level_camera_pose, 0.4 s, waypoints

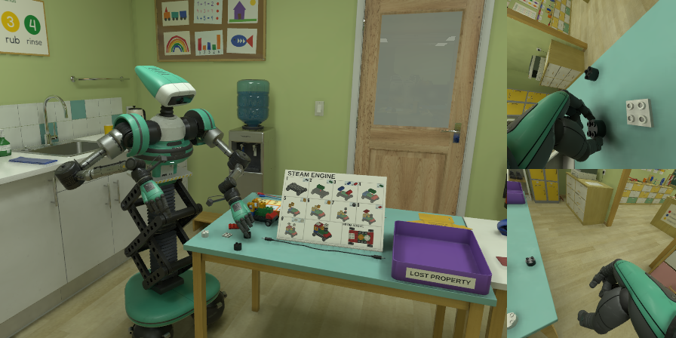R -325 503 1394, 38 91 17, 39 1 -92, 27, tips 15 18 124, 15 76 125, 6 44 74, -10 40 66, -22 39 59. L -23 636 1509, 44 90 6, -14 0 99, 14, tips 15 -26 124, 16 -67 125, 6 -44 69, -10 -40 62, -21 -39 56. Base. Camera 655, 0 23 97, 100 -1 0
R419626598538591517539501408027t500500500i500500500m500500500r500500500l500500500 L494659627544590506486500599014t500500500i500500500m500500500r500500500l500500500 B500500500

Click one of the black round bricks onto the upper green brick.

Ri500499500l501500500 L494658627544590506486500599001t502473491i503525491m500500496r500499496l500499498
